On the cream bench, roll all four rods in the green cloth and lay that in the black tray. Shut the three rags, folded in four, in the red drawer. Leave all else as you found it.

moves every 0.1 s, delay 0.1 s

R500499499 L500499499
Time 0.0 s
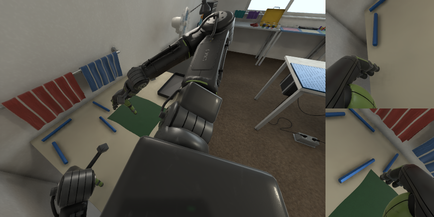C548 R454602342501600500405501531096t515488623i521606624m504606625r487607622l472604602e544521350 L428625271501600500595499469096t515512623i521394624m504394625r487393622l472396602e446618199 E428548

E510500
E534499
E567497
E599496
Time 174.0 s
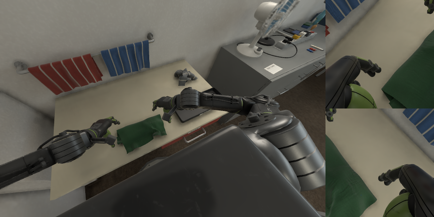C558 R500624320493599493429500570095t515492624i523602626m507602625r490540566l479539560e597589307 L445623294510599501509500400096t515508624i523398625m506397625r490460566l478461559e376569229 E474557

R494508496498515501500 L505509503500484498500e509514516
R495508496499514501500 L505508503500486499500
R495507496500513501500 L505507502500487499500
R496506497500510500500 L504505501501490499500
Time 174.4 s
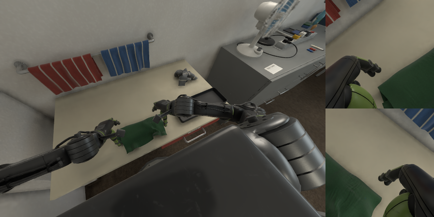C558 R498627319489599493447501585095t515492624i523602626m507602625r490540566l479539560e591598304 L447627296513599504532499405096t515508624i523398625m506397625r490460566l478461559e380576236 E474557

R497504497499507500500 L503504501501493500500
R498501498500504500500 L501502500500496500500
R500500499
R500499499500500500500
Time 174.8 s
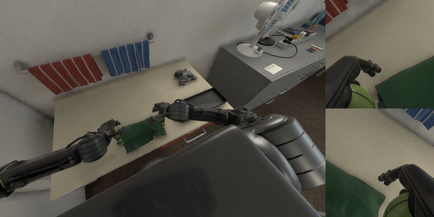C558 R496629318488599493457501590095t515492624i523602626m507602625r490540566l479539560e587603302 L449629297513599506543500410096t515508624i523398625m506397625r490460566l478461559e383580238 E474557

R500499499
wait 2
R500501499 L501501500
R500502499 L501503500
R500504499 L501505499
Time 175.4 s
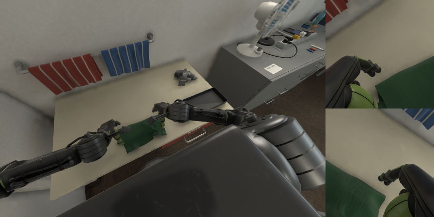C558 R496630318488599493457501590095t515492624i523602626m507602625r490540566l479539560e587603302 L449629297513599506543500410096t515508624i523398625m506397625r490460566l478461559e383580238 E474557

R500506499e503498500 L500506499
R500508499 L500507500
R500509499 L501508500
R500508499 L502508499
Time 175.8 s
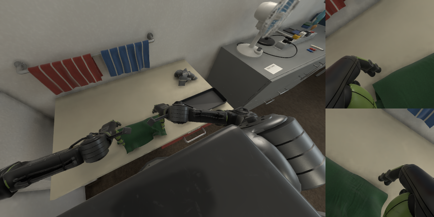C558 R496632318488599493457501590095t515492624i523602626m507602625r490540566l479539560e588603302 L449632297513599506543500410096t515508624i523398625m506397625r490460566l478461559e383582238 E474557

R500506499 L501507499
R500504499 L500505500
R500503499 L500503500
L501501499
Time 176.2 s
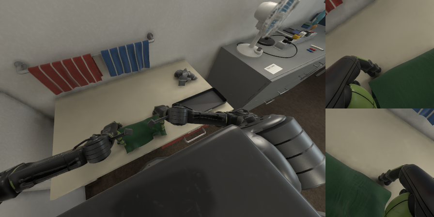C558 R496636318488599493457501590095t515492624i523602626m507602625r490540566l479539560e588603300 L449636297513599506543500410096t515508624i523398625m506397625r490460566l478461559e384583237 E474557

R500501499
hold
hold
Rt500514501i500491500m500488500 Lt500488500i500512500m500512500
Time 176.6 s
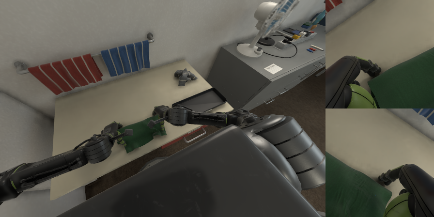C558 R496636318488599494457500590095t515492624i523602626m506602625r490540566l479539560e588604300 L449636297513599506543500410096t515508624i523398625m506397625r490460566l478461559e384584237 E474557

Ri500490500
Ri500491499m500488500 Lt500489500i500511500m500512500
Rt500509499i501492499m500488500 Lt500490499i500510499m500512500
Rt500509499i501490499m500488500 Lt500487500i500511500m500512500
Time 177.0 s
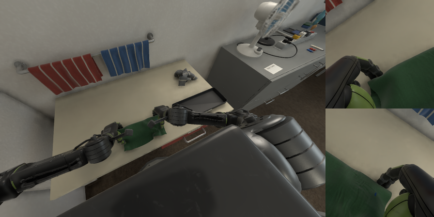C558 R496636318488599494457500590072t515505625i523591625m507593625r490540566l479539560e588604300 L449636297513599506543500410072t515496624i523411626m506408625r490460566l478461559e384584237 E474557

Rt500510499i500488500m500488500 Lt500494500i500510500m500512500
Rt500504500i500494500m499495500 Lt500495500i500505500m500505500
Rt500503500i500495500m499495500 Lt500497500i500503500m500504500
Rm499495500
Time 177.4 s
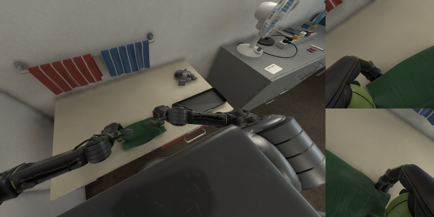C558 R496636318488599494457500590052t515514624i524580625m507583625r490540566l479539560e588604300 L449636297513599506543500410052t515487624i523421625m506420625r490460566l478461559e384584237 E474557

Lt500496500i500503500m500503500
Rt500505500i500498500m500498500 Lt501485498i500509499m500508499r500499498l501499498
Rt500515498i499493499m500494499r500500497l500501498 Lt501477496i499513498m500512497r500500497
Rt501522496i499489499m500490498l501500497 Lt501482497m500510498l501499497
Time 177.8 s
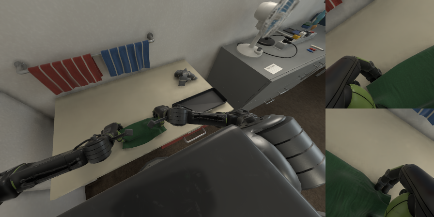C558 R496636318488599494457500590047t516517624i524577625m506580625r490540566l479539560e588604300 L449636297513599506543500410040t516479624i524425625m506425625r490460565l479461558e384584237 E474557

Rt501515497i499491499m500491499r500500497 Lt500492498r500500497
Rt500505499r500500497l501501497 Lt500501501i500505500m500502501r500500497l500500498
Rt499497501i500497500m500498501r500500497l501501498 Lt500503501l500500498
Rt499494502i500499501m500500501l500500498 Lt500504501i500503500m500500501r500500497l500500498
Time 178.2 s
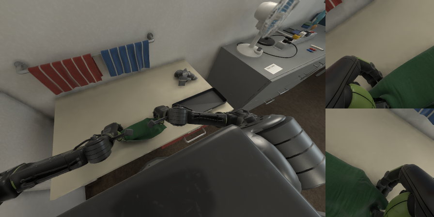C558 R496636318488599493457501590023t516532622i523569624m506571624r490540562l479540556e588604300 L449636297513599506543500410023t515470622i523431625m506432624r490460561l479460555e384584237 E474557

Rr500501498l500500498 Lt500503501i500503500m500500501r500499498l500499498
Ri500499500 Lt500503501l500499500
Rm500500501r500501500l500501500 Li500502500r500499501l500500501
Rt500499501r500500501l500500502 Lr500500502l500501502
Rt500498501r500500502 Lt500501500r500500503l501501502
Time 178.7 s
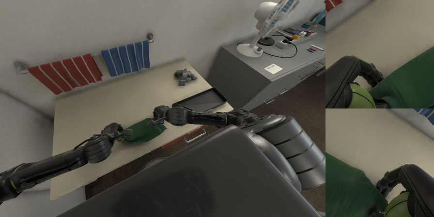C558 R496636318488599494457501590027t515527623i523568625m506571624r490541560l479540554e588604300 L449636297513599506543500410027t515474624i523432625m506432625r490459560l478459554e384584237 E474557

Rr500500502l500499502 Ll501501502
Rr500500502l501499502 Lt500501500r500500502l501500502
Rr500500502 Lr500500502l500500502
Lt500501500
Rr500500501l500500501
Rr500500501
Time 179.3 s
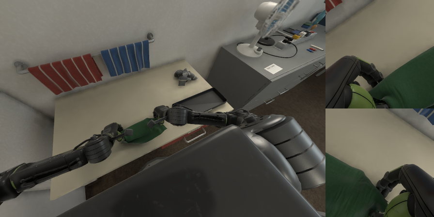C558 R496636318488599494457501590029t515526624i523568625m506571625r490541564l479539558e588604300 L449636297513599506543500410028t515475624i523432625m506432625r490459564l479460558e384584237 E474557

Rl500500501 Lr500500501
Li500501500l500500501
hold
Rt501506499i500497500m500497500 Lt501494499i500504499m500503499
Rt502517495i499491498m500492498r500500498l500501498 Lt501483496i499509498m500508498r500500498l501500498
Rt503527491i499486497m500487496r500500497 Lt503473492i498515496m499512496r500500497
Rt503526490i498485496m499487496l501501497 Lt503474491i498515496m499512496
Ri498486496m499490497r500500497 Lt503477491i498516495m499510496r500500497l500500498
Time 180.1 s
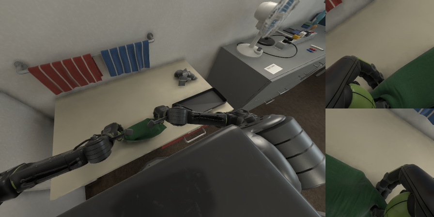C558 R496636318488599493457501590012t515537621i523564624m506564623r490541563l479540557e588604300 L449636297513599506543500410015t515466622i523435625m506438623r490459563l479460557e384584237 E474557

Rt502513495i499488496m499493498r500500497l501501498 Li498516495m500508497r500500497l500500498
Rt502510496i499490497l500500498 Lt503480492m500508497l500500498
Rt502509497m500495499r499500497l500500498 Li498516495m500509497r500500497l501499498
Rt501502500i499493499m501497500l500500498 Lt504479491i498516495l500499498
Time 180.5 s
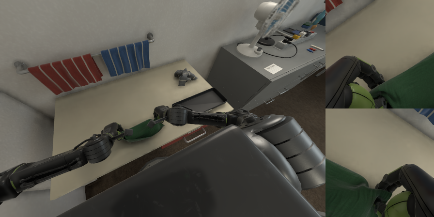C558 R496636318488599493457501590000t516546619i523559624m505558622r491541560l479541554e588604300 L449636297513599506543500410007t514462621i523438624m506443622r490459560l479460555e384583237 E474557

Rt500500501i499495499m501499501r500501497l500501498 Lt504478490i498517495m499510496r500499497l500499498
Rt501504499i499492498m500497499r500501498 Lt504477490l500499498
Rt501509497i499491497m500495498l500501499 Lm500511495r499499498
Rt500504499i499494498m500498499r500501499l500501499 Lt504481493i499513496m500508497r499499499l500499499
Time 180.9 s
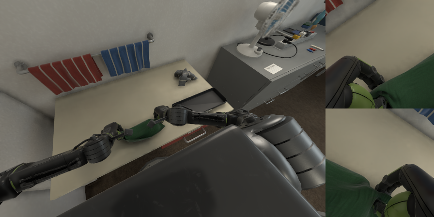C558 R496636318488599493457501590000t516544621i523558625m506558623r490541557l478541552e588604300 L449635297513599506543500410005t514462622i523440625m505444623r491459557l479459552e384583237 E474557

Rm500498500r500502499 Lt503486496i499511497m500506498
Ri499494498 Lt502491498i499508498m499504499r500500501l500500501
Rt501507498i499492498m500496499 Lt502496500i499506499m500502500r500500503l501501502
Rt501511496i499490497m500495498 Lt502496499r500501504l501502503
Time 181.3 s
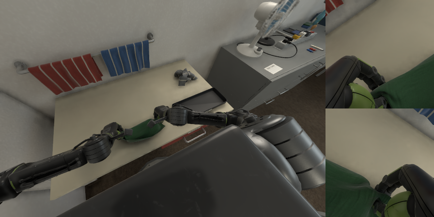C558 R496636318488599493457501590000t516544621i523557625m506557623r490543556l478542551e588604300 L449635297513599506543500410006t514463623i524441625m506444624r490458557l478458552e384583237 E474557

Rt501514494i498489496m500493497 Lt502495499l501501503
Rt502517492i497487495m499491496 L500502498499500500500t502493498i499507498m500503499r500501502
Rt502520490i497485494m499490495 Lt502491498i499508498m500504499r500500501l500500501
Rt502521489m499490495 L501502499t502490497i499508497m500505498
Lt502489497i499509497
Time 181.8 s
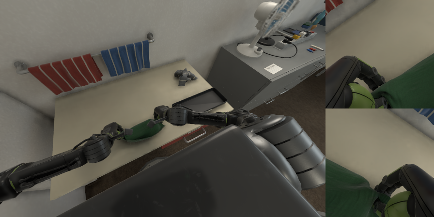C558 R496636318488599493457501590000t516545621i524557625m506555623r490543556l478542551e588604300 L449636297513599506543500410006t515464624i524441626m506444625r490459561l479460555e384583237 E474557

Rt501514494i497489496m500494497 Lt502487496i498510497m500506498
Rt500506499i497493498m500498500 Lt502486495i498510497m499506497r500500499
Rt500506498 Lt502485495m499507497l500500499
Rt500509497i498490497m500496499 Lt502484494i498511496
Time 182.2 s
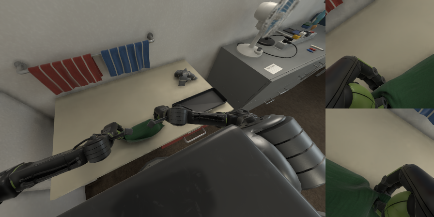C558 R496636318488599493457501590000t516545622i524557626m506555624r490543556l478542551e588604300 L449636297513599506543499410005t515463624i524442626m506445625r490459561l478460555e384583238 E474557

Rt501513495i498488496m500493497 Lt502483494m500508497r500499499
Rt502516493i497486495m500492496 Lt503482493i498512495m500508496
R500499500t502519491i496485494m500491495 Lt503481493r500499499l501499499
R500498500t502522489i496483493m499489494 L501501499t503479492i497513495m499509495
R500497500t503523488m499488494 L501499499t503478491r500500499
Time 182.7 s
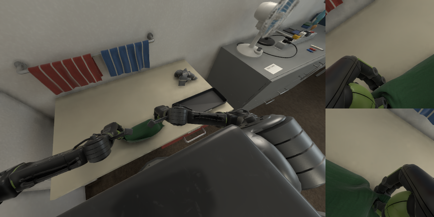C558 R496636318488599493457501590000t516545622i523556626m506555624r490543556l478542551e588604300 L449636297513599506543499410004t515463624i524443625m506445624r490458559l478459554e384583238 E474557

R499496500t502516493i498487495m500492496 L501497499l500500499
R498494501t500508497i498491497m501497499 L500496500t502484494i498510496m500506497
R498492502t500508497i498491497 L500494501t501493498i499506498m500501500
R498491502 L500492501t500497499i500503499m500499501r500500501l500501501
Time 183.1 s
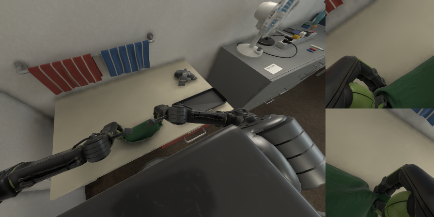C558 R496634318488599493457501590000t517544622i524556626m506554624r490543556l478542551e587604301 L449634297513599505543499410000t516460623i523446625m506449623r490458559l478459553e384583238 E474557

R498491502 L500491502i500503499r500501502l501501502e499494505
R498492502 L499492502t500495498i500503499m500501500
R498492502 L499493502t500494498i499504499
R499493502 L499493502t500493498m500502499r500499499l500499499
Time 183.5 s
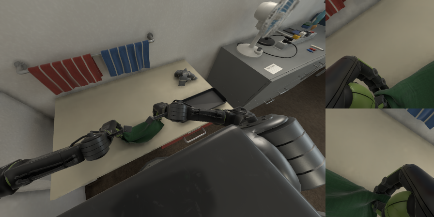C558 R495631320488599493457501590000t517544623i524556626m506554624r490543556l478542551e586603302 L449631298513599505543499410000t516460623i524447625m506448624r490459560l479460555e384581239 E474557

R499495501 L500494501t501492498i499505499m500503499
R499497501 L500496501t501490497i499505498r500499498
Lt501489496i499506497m500504498l500500499
Lt501487495i498507497m500505498r499499498l500499498
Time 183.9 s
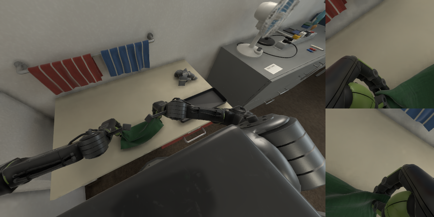C558 R494630320488599493457501590000t517544623i524556626m506554624r490543556l478542551e585603304 L449629299513599505543499410000t516459623i523447625m506448624r490458559l479459554e384580240 E474557

Lt501487495i498508497m499506497
Lr500499498
Ll500500499
Lt501486495
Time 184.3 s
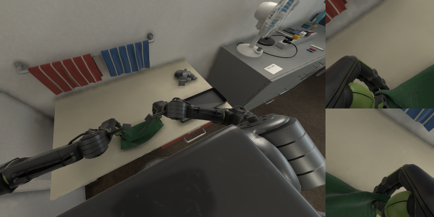C558 R494630320488599493457501590000t517544623i524556626m506554624r490543556l478542551e585603304 L449629299513599505543499410000t515459623i523447625m505448624r490457557l478458552e384580240 E474557

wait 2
R501500498 L500500498
R501502497 L501502497
R502504496 L501504497r499500499
R503505495 L501505496
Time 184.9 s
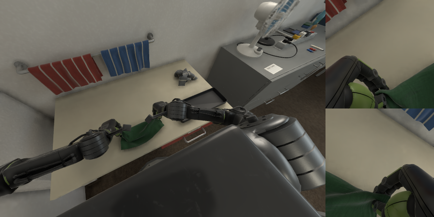C558 R495630320488599493457501590000t517544623i524556626m506554624r490543556l478542551e585603303 L449630298513599505543499410000t515459623i523447625m505448624r490457556l478459551e384581240 E474557

R503506494 L502506495
R504506494 L502506493
R504505494 L502506493
R504504494 L502505494
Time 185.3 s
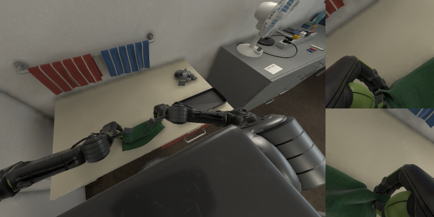C558 R496633318488599493457501590000t517544623i524556626m506554624r490543556l478542551e587604301 L449633296513599505543499410000t515458623i523447625m505448624r489457556l478459551e384582238 E474557

R503503495 L501503495
R502502497 L501502496
R501501498 Lt502485494i498509497m500507497
hold
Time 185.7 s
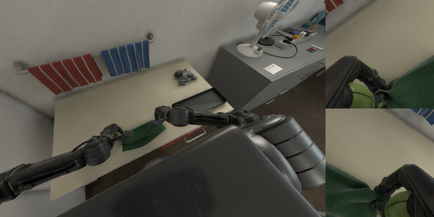C558 R497635316488599493457501590000t517544623i524556626m506554624r490543556l478542551e589604300 L450635295513599505543499410000t515458623i523447625m505448624r489457556l478459551e384583237 E474557

hold
hold
Lt502484493i498509496
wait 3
Rt500508497 Lt502485494i498508497m500506497
Rt499498500i499500499m500505500r500499502l501499502 Lt501496498i500499500m500497500r500501502l501500501
Rt499481502i500514500m501518502r500499504l501497504 Lt500515501i501483501m501481502r500502506l501502505
Rt499470502i500523500m501521501r500498509l500498505 Lt499527501i500477501m500473501r500501506l500501505
